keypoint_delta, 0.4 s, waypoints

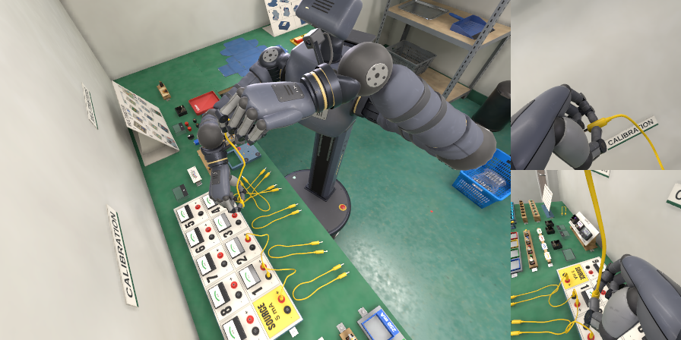R -98 651 349, 47 86 -18, -28 -5 -96, 0, tips 19 34 107, 19 56 108, 6 43 69, -10 40 62, -21 39 56. L -66 297 291, -65 75 -8, 69 63 35, 0, tips 18 -36 106, 19 -56 107, 6 -45 63, -10 -43 56, -22 -42 51. Base. Camera 975, -7 81 59, 100 9 0

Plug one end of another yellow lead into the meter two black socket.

R500500500499500496501500504t502523485i505479485m500500495r500501496l500501496 L500500500t502483491i505519483m500500500r500500500l500500500 B500500500
